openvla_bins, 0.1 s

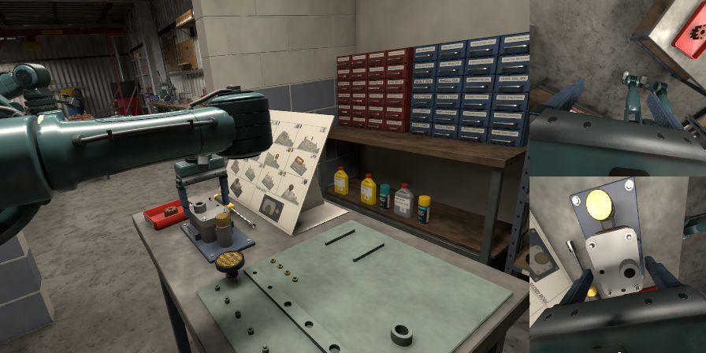R -144 73 764, 10 94 33, -84 25 -48, 92. L -566 -57 842, 10 94 32, 81 11 -57, 110. Base. Camera 376, -10 -94 -33

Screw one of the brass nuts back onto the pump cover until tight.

130 122 122 128 129 126 120 128 128 128 128 128 128 255 128 128 128
